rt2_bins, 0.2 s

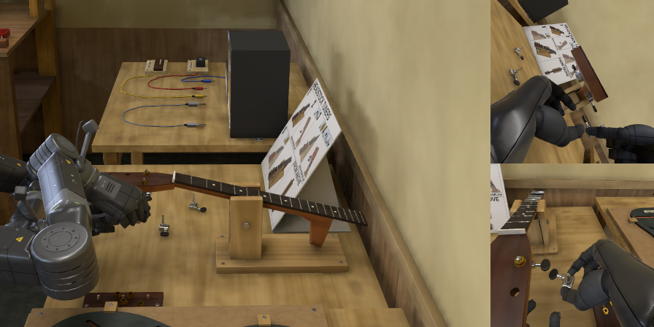R 503 -73 153, 33 41 -85, 77 -63 0, 11, tips 15 27 124, 16 62 125, 7 45 63, -10 43 56, -22 42 51. L 472 -14 136, 71 -66 25, -68 -73 0, 14, tips 15 -26 125, 15 -67 126, 6 -43 74, -10 -40 66, -22 -39 60. Base. Camera 295 -1468 865, 28 88 -39, 96 -30 2

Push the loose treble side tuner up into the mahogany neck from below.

0 129 125 131 128 127 125 255 128 127 128 128 129 128 128 128 128 128 128 128 128 128 128 130 111 130 127 126 131 218 128 128 128 128 128 128 128 128 128 128 128 128 128 128 128 128 128 128
